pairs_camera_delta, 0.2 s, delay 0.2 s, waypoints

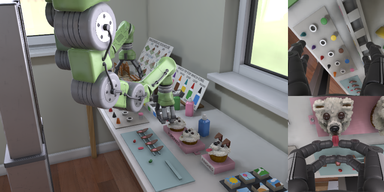R 93 116 1244, 2 93 37, 31 35 -89, 9, tips 18 -13 130, 18 13 130, -18 6 130, -18 -6 130. L -89 -117 1563, 2 93 37, 99 4 -15, 126, tips 18 74 147, 18 -74 147, -18 -74 147, -18 74 147. Base. Camera 639, -2 -93 -37

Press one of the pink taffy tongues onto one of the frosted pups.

R: position x=-2 y=+17 z=+8 rotation rx=+0.5 ry=+1.4 rz=+0.6 grip=-9 thumb thumb_x=+0 thumb_y=+2 thumb_z=-1 index index_x=+0 index_y=-3 index_z=-2 middle middle_x=+0 middle_y=-3 middle_z=-1 ring ring_x=+0 ring_y=+3 ring_z=-1 | L: position x=-1 y=+0 z=+0 rotation rx=+0.2 ry=+0.4 rz=+0.4 | base forward=+1 left=+1 turn_left=+0.0
